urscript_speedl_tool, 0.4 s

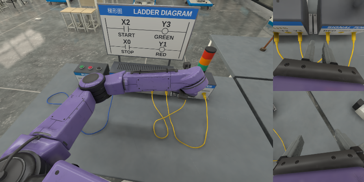R 517 399 120, 24 87 44, 87 0 -49, 94. L 216 455 391, 16 87 47, 95 0 -32, 26. Base. Head 20 48. Camera 1352, 0 75 66, 100 0 0

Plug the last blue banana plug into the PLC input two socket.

speedl(in_tool([0.000, 0.000, 0.000, 0.00, 0.00, 0.00]), a=5) # right
rq_move(0) # right
speedl(in_tool([-0.078, -0.145, -0.043, -0.35, -0.02, 0.63]), a=5) # left
rq_move(185) # left
set_base([0.000, 0.000, 0.000])
set_head([0.00, 0.00])
